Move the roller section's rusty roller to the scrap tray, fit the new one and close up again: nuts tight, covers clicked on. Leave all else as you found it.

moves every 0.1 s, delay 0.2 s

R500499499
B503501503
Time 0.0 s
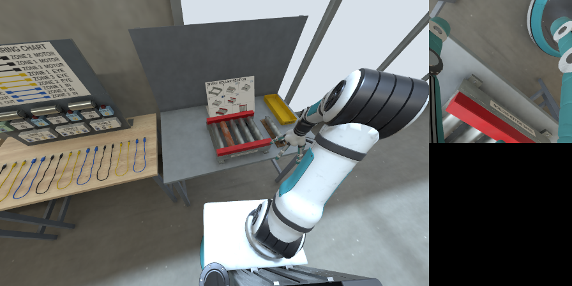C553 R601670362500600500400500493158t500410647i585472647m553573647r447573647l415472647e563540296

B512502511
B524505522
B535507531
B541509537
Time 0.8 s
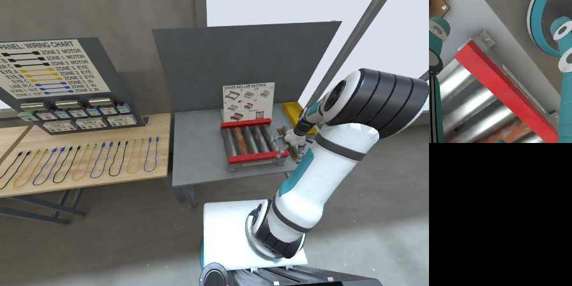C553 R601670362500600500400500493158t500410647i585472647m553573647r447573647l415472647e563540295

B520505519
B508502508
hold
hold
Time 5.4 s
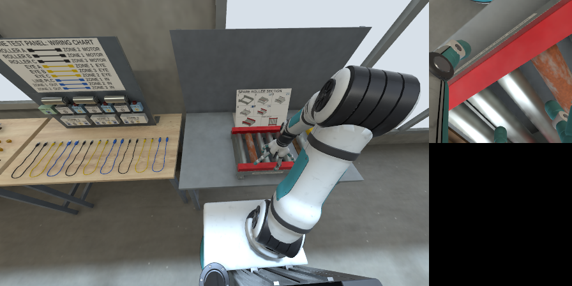C553 R582680353500600500494500600110t500440653i613463629m538552652r462552652l387463629e557538295

Rt500511496m494492498r506492498
Rt500513495m496494498r504494498
Rm496495497r504495497
Rm497495497r503495497
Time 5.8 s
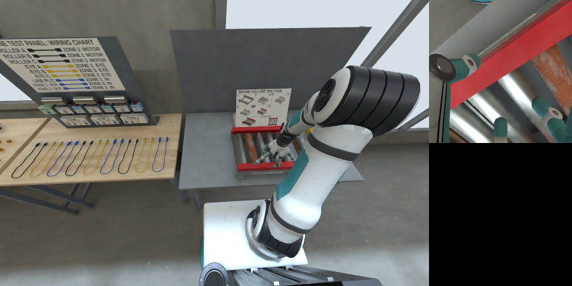C553 R582680353500600500494500600075t500457649i613463629m527538651r473538651l387463629e557538295

Rm497495497r503495497
hold
R501506497m498498499r502498499
R501519494
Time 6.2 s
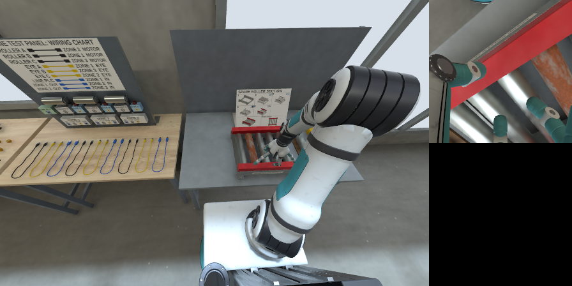C553 R582680353500600500494500600063t500461647i613463629m524532647r476532647l387463629e557538295

R500527493
R500528494
R500524496
R500519497
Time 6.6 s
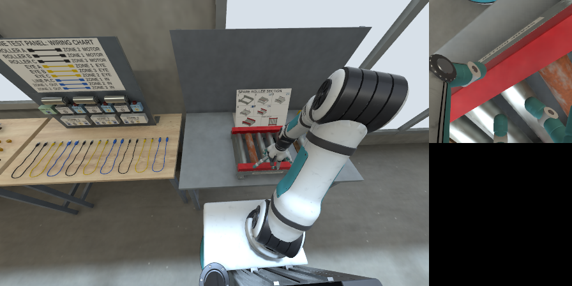C553 R582690351500600500494500600061t500461647i613463629m522531647r478531647l387463629e560542301

R500512499501500500500
R500505499
hold
hold
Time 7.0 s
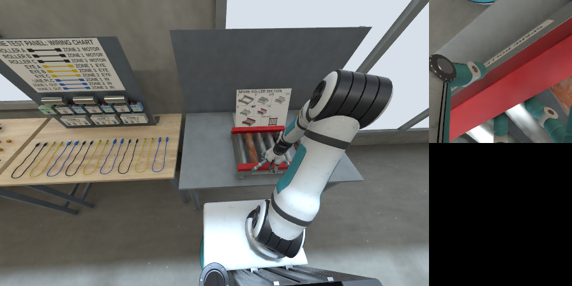C553 R582696351500600500494500600061t500461647i613463629m522531647r478531647l387463629e562544305

hold
Rt500504500m498497500r502497500
Rt500507500m496494500r504494500
Rt500510500m494492500r506492500
Rt500511500m493490500r507490500
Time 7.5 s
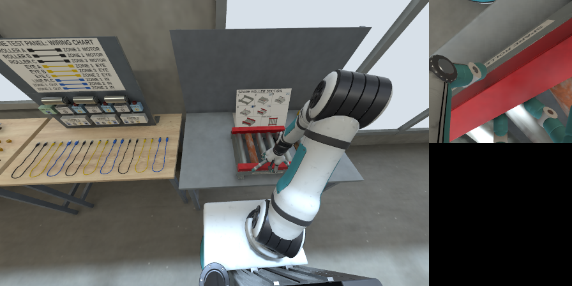C553 R582696351500600500494500600054t500465647i613463629m521529647r479529647l387463629e562544305

Rt500504499m499498499r501498499
Rt500508496i498501502m496494497r504494497l502501502
Rt500519489i495502505m491487491r509487491l505502505
Rt500528482i494502505m485480486r515480486l506502505
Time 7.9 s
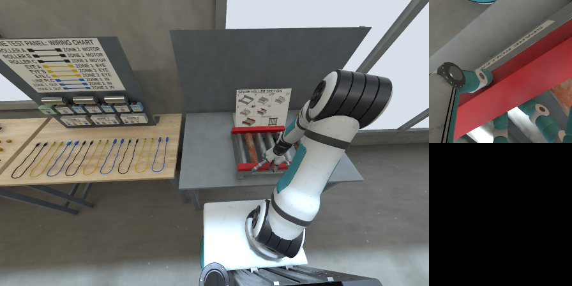C553 R582696351500600500494500600039t500472646i612463629m516522646r484522646l388463629e562544305

Rt500528482i494502505m486480486r514480486l506502505
Rt500528483i494502505m487480487r513480487l506502505
Ri494502505l506502505
Ri494502504l506502504
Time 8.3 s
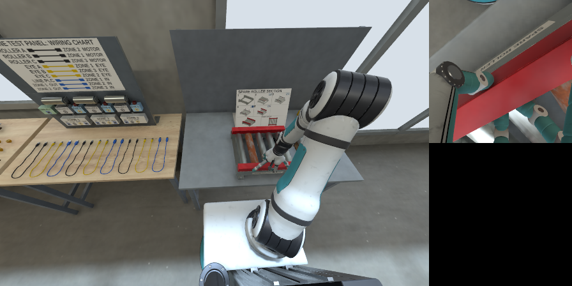C553 R582696351500600500494500600034t500474645i606465635m513521645r487521645l394465635e562545305

Ri494502504m488480487r512480487l506502504
R500492500i495502503l505502503
R500481500i494502504m488479487l506502504
R494469501
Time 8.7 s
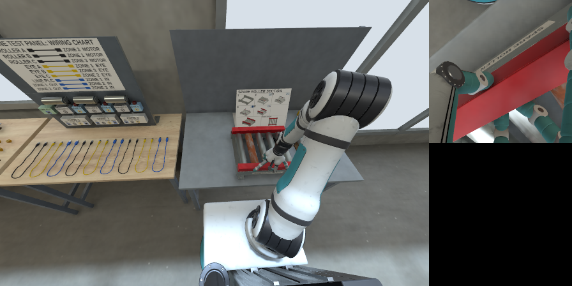C553 R582696351500600500494500600034t500474645i598468640m513521645r487521645l402468640e562544304

R484465503
R470471507500495500500m489479487r511479487
R454485511499485500500
R445496514499478500500
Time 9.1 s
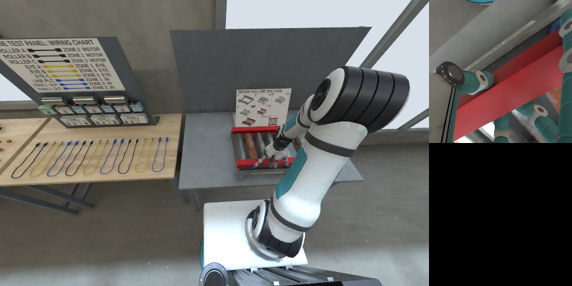C553 R575683353500600501491499600034t500474645i594469644m513521645r487521645l406469643e555538296

R442500515500475501500
R443501514500474501500
R443501514500474501500
R443500515501474501500
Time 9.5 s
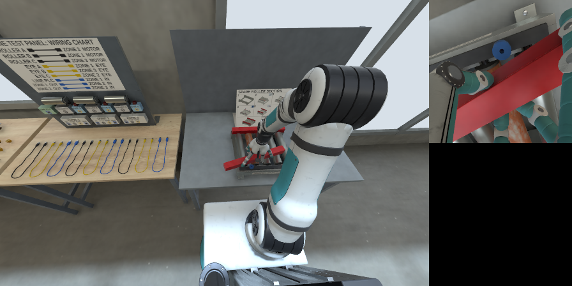C553 R551682358501600500458501591034t500474645i594470644m514521645r486521645l406469644e546538298

R443500514501474501500
R443500514500474501500
R443501514500474501500m490478487r510478487
R443501515500473501500
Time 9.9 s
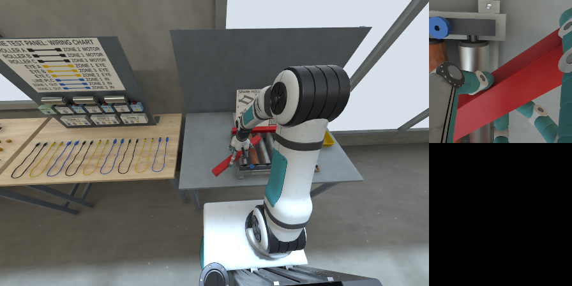C553 R530683364501600500431500572034t500474645i594470644m514521645r486521645l406469644e539540301

R444501515500473501500
R444500515500474501500
R444500514500475501500
R444501514501474501500
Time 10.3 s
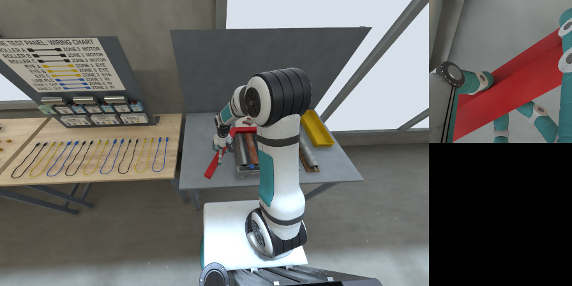C553 R505684370500600500408501540034t500474645i594469644m514520645r486520645l406469644e528544306

R444504514501474501500
R450514513500479501500
R459528510500487501500
R472538507500493500500
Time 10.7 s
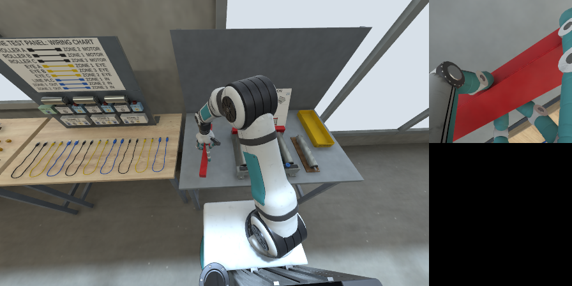C553 R481685377500600500400500503034t500474645i594469644m514520645r486520645l406469644e517551311

R487542503m491478487r509477487
R498540500501500501500
R502535499
R502527499
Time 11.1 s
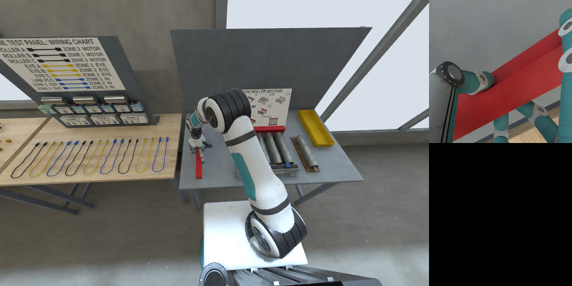C553 R471702379501600499400501494034t500474645i594469644m514520645r486520645l406469644e507563319

R502520499
R501512499
hold
R501499499
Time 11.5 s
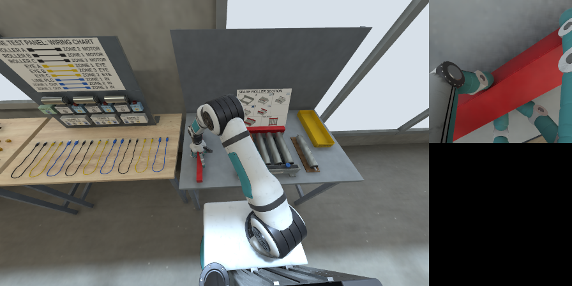C553 R471713379500600500400500494034t500474645i594469644m514520645r486520645l406469644e505571323

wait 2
Rt500515493m495488495r505488495
Rt500499500m500499500r500499500
Rm500501500r499500500
Rr500501500
Rt500500499m501500499r500501499
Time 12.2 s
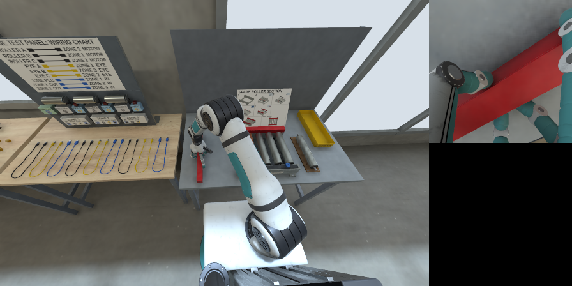C553 R471714379500600500400500494036t500473646i594469644m514521645r486521645l406469644e504572324

R501498499m501500500r499501500
R501487499t500496500i501500499m504504500r496504500l499500499
R501473500t500493501i510497493m506507501r494506501l490497493
R504457501i511497492l489497492
R509448502500501500500t500497501i513496491l487496491
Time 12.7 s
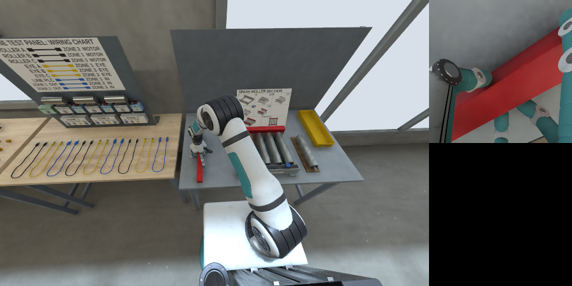C553 R471710379500600500400500494044t500469645i594469643m517524645r484524645l406469643e506568322

R521448507500508500500i511497492r498502501l489497492
R534455514500517500500i508497493m501500501l492498494
R547473519499523500500l496499496
R554488523499525500500i502499498
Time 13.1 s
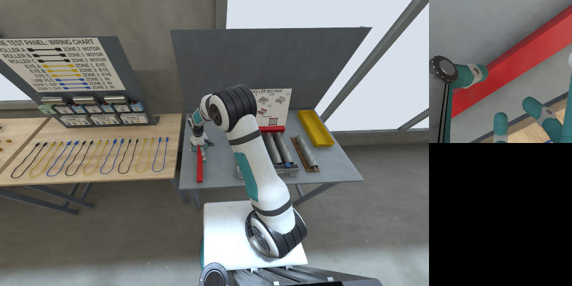C553 R477690382500600501400500502055t500464647i610464632m521529646r479529646l390464632e514556316

R558497524500525500500
R558499524500525500500i504499496
R558500523500525499500i502500498
R558499523500525499500
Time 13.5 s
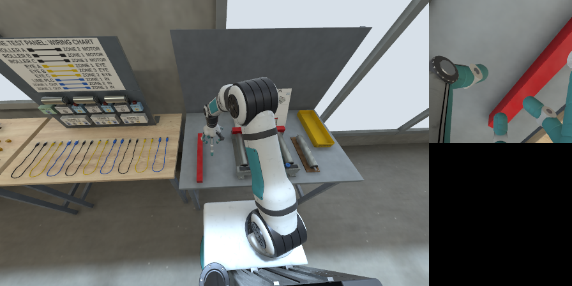C553 R499685392499600500407499538056t500464647i611464631m521529647r479529647l388464630e525555319

R558499524501525500500i503499497
R559499524500526500500
R559499524500526499500
R558499524500525499500i502499498
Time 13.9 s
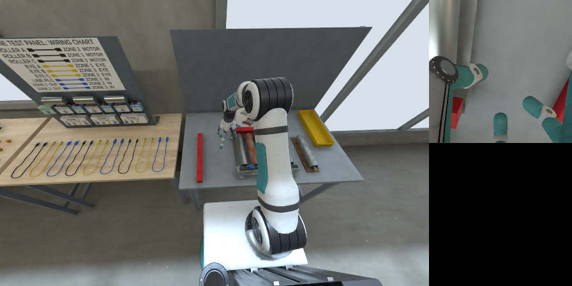C553 R520685401499600500425500566056t500464647i610464631m521529647r479529647l388464629e533558323

R557499523501525500500
R558499523501525500500
R557499523500525499500
R556500523500524499500
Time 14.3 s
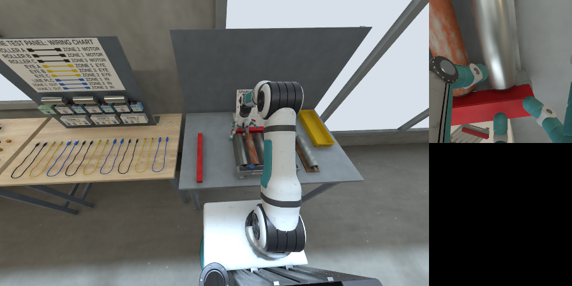C553 R548685413499600500459500591056t500464647i613463629m521529647r479529647l388464629e547565330

R551502521501520500500
R544505518501514500500
R531512512500508499500
R520518507
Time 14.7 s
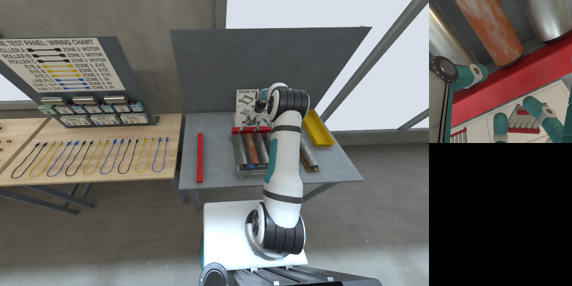C553 R568686422499600500487500599056t500464647i613463629m521529647r479529647l388464629e555573334

R509520503
R503517500501499500500
R500509499
hold
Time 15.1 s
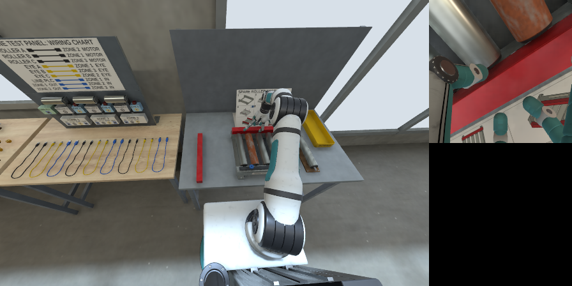C553 R578694426500600499494501600056t500464647i613463629m521529647r479529647l388464629e559583338

R499499499
hold
hold
hold
